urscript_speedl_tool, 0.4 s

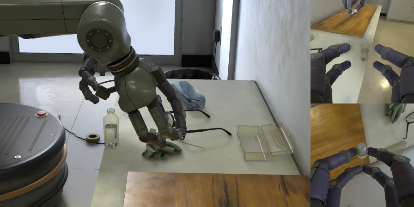R 39 442 956, 50 84 21, 18 -34 92, 19, tips 22 -19 176, 22 19 176, -22 8 172, -22 -8 172. L -112 469 1259, 22 37 -90, -97 -1 -24, 54, tips 22 36 176, 22 -37 176, -22 -36 176, -22 37 176. Camera 585, 1 37 93, 100 -1 0

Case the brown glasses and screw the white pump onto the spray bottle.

speedl(in_tool([0.026, 0.079, -0.068, -0.09, 0.47, 0.51]), a=5) # right
rq_move(248) # right
set_thumb([0.000, 0.000, 0.000]) # right
set_index([0.000, 0.000, 0.000]) # right
set_middle([0.000, 0.000, 0.000]) # right
set_ring([0.000, 0.000, 0.000]) # right
speedl(in_tool([-0.071, 0.023, 0.079, 0.01, 0.16, 0.00]), a=5) # left
rq_move(164) # left
set_thumb([0.000, 0.000, 0.000]) # left
set_index([0.000, 0.000, 0.000]) # left
set_middle([0.000, 0.000, 0.000]) # left
set_ring([0.000, 0.000, 0.000]) # left
